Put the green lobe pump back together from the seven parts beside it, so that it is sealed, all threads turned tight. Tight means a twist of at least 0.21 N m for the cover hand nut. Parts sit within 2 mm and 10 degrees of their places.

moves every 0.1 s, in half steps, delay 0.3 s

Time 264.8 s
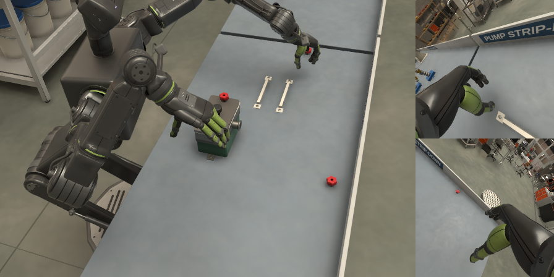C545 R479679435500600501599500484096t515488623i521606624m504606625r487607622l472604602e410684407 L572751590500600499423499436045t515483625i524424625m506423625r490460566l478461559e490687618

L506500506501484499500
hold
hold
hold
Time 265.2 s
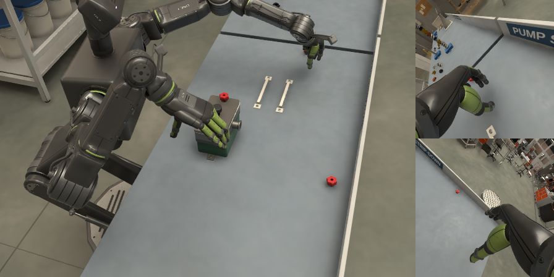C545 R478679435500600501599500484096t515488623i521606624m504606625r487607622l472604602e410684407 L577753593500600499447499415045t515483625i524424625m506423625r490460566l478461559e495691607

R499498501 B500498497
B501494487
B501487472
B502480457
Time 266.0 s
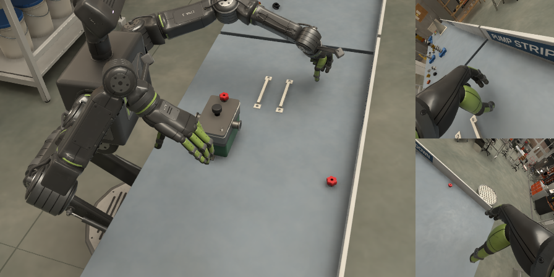C545 R465679419500600501596500472096t515488623i521606624m504606625r487607622l472604602e393684399 L582753564500600499437499423045t515483625i524424625m506423625r490460566l478461559e502691586

B502466429
B502467432
B502471439
L500498503500500500500 B501475448
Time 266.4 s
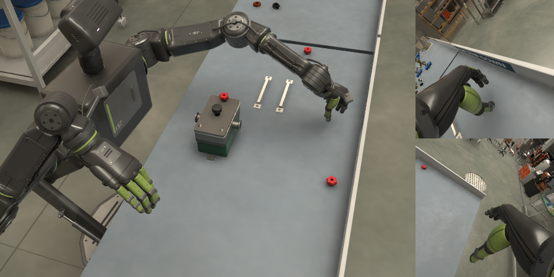C545 R435679392500600501588500452096t515488623i521606624m504606625r487607622l472604602e361684389 L581753509500600500422500438045t515483625i524424625m506423625r490460566l478461559e508691549

B501481460
B501487473
B501495488
hold
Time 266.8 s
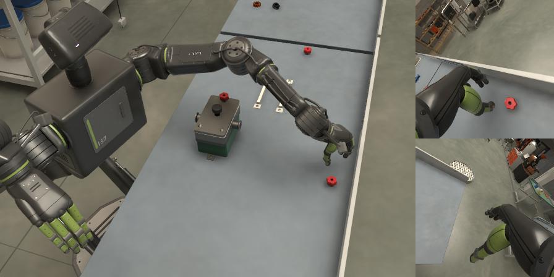C545 R409679377501600501579500438096t515488623i521606624m504606625r487607622l472604602e336684386 L572753469500600500413500452045t515483625i524424625m506423625r490460566l478461559e506691520

hold
hold
hold
hold
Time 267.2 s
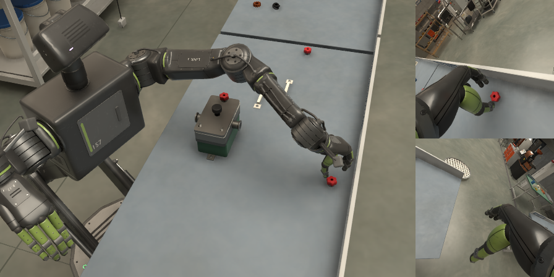C545 R407679376500600501577500437096t515488623i521606624m504606625r487607622l472604602e333683386 L571753464500600500412500453045t515483625i524424625m506423625r490460566l478461559e506691516

hold
hold
hold
L499512501
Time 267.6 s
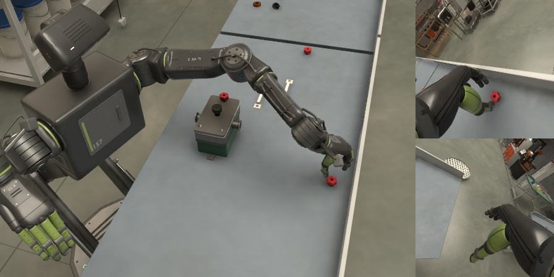C545 R406679376500600501577500437096t515488623i521606624m504606625r487607622l472604602e333684386 L571753464500600500412500453045t515483625i524424625m506423625r490460566l478461559e506691516

L496526499500502500500
L493536499
L497536500500502500500
L499532501
L499526501
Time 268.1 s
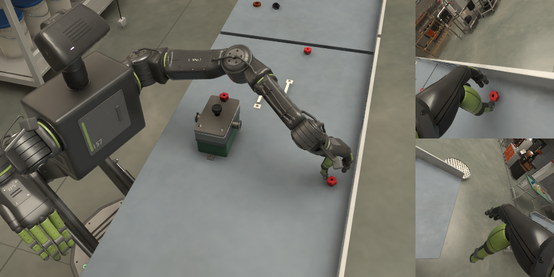C545 R406679376500600501577500437096t515488623i521606624m504606625r487607622l472604602e333684386 L570757463500600500411500454045t515483625i524424625m506423625r490460566l478461559e506694516

L499514501
hold
hold
hold
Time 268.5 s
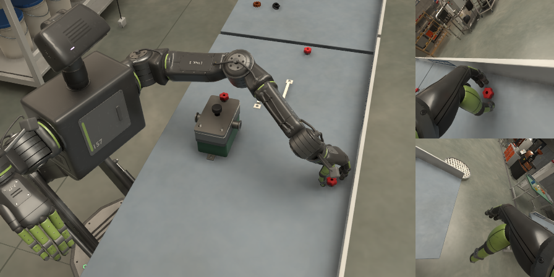C545 R406679376500600501577500437096t515488623i521606624m504606625r487607622l472604602e333684386 L570764463500600500411500455045t515483625i524424625m506423625r490460566l478461559e507697515

hold
Lt500494500i500505500m500505500
hold
Li500505500m500505500
Lt500495500i500505500m500505500
Lt500495500i500505500m500505500
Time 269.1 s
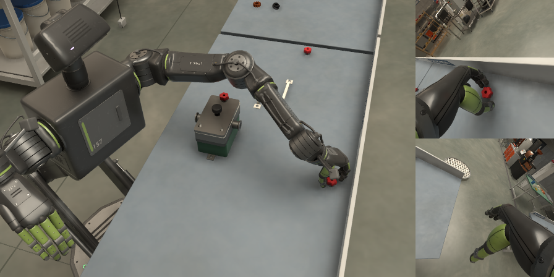C545 R406679376500600501577500437096t515488623i521606624m504606625r487607622l472604602e333684386 L570764463500600500411500455037t515479625i524427625m506427625r490460566l478461559e507697515

Lt499495500i500505500m500505500
Lt499495500i500506500m500505500
Lt500499500i500506500m501500500
Lt501492498i499503499m500503499
